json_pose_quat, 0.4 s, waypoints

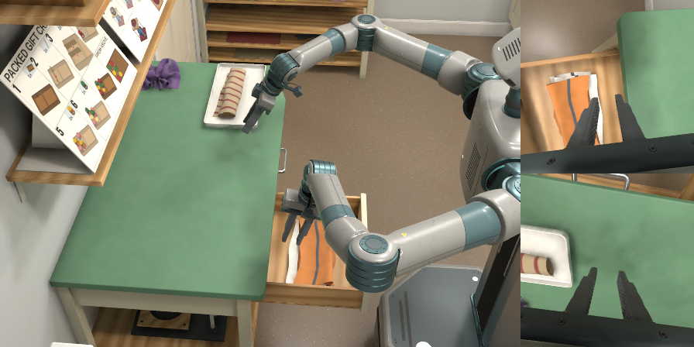R 777 -283 900, 47 0 -88, 0 100 0, 37. L 606 160 860, 26 0 -97, 97 0 26, 30. Base. Camera 574 1307 2195, 7 -72 -69, -100 -9 -2
{"right": {"position": [0.777, -0.283, 0.900], "rotation": [0.241, 0.002, 0.970, 0.000], "gripper": 0.037}, "left": {"position": [0.606, 0.160, 0.860], "rotation": [0.091, 0.702, 0.700, 0.092], "gripper": 0.030}, "base": [0.000, 0.000, 0.000]}

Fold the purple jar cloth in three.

{"left": {"position": [0.605, 0.160, 0.860], "rotation": [0.090, 0.702, 0.700, 0.092]}, "base": [0.062, -0.075, -0.001]}
